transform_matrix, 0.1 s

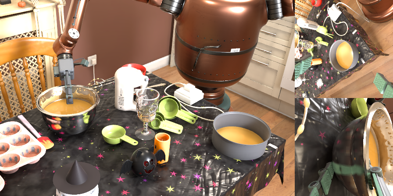R 539 -651 50, 75 19 -63, 62 12 78, 52. L 657 237 329, -11 -63 -77, 15 75 -64, 138. Camera 1807 -399 857, -86 4 -51, 1 100 6
right matrix: -0.229 0.615 0.754 0.539 0.973 0.125 0.193 -0.651 0.025 0.778 -0.627 0.050; gripper: 0.052
left matrix: -0.982 0.152 -0.112 0.657 0.189 0.752 -0.632 0.237 -0.012 -0.642 -0.767 0.329; gripper: 0.138

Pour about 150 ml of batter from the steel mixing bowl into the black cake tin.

right matrix: -0.233 0.596 0.769 0.538 0.972 0.113 0.207 -0.650 0.037 0.795 -0.605 0.055; gripper: 0.042
left matrix: -0.982 0.153 -0.111 0.656 0.189 0.751 -0.633 0.237 -0.013 -0.642 -0.766 0.329
